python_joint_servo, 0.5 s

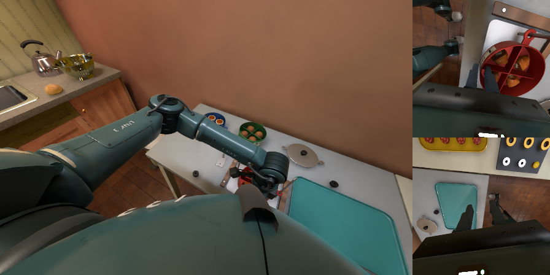R joints 72 132 -76 124 -80 83 80, 162 -531 236, 1 0 -100, -100 -4 -1, 37. L joints 76 -2 -104 97 -106 78 -3, 307 -92 56, 1 0 -100, 96 -26 1, 15. Torso joints 485. Base. Head 16 49. Camera 105 21 560, 63 18 -75, 27 -96 0
right.servo_j([1.257, 2.305, -1.334, 2.158, -1.396, 1.450, 1.396])
right.gripper.move(0.037)
left.servo_j([1.323, -0.034, -1.822, 1.688, -1.858, 1.364, -0.055])
left.gripper.move(0.015)
torso.move(0.485)
base.move(0.000, 0.000, 0.000)
head.move(0.271, 0.851)

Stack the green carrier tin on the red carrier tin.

right.servo_j([1.215, 2.162, -1.303, 2.225, -1.435, 1.421, 1.523])
right.gripper.move(0.015)
left.servo_j([1.412, -0.017, -1.731, 1.759, -1.765, 1.446, -0.038])
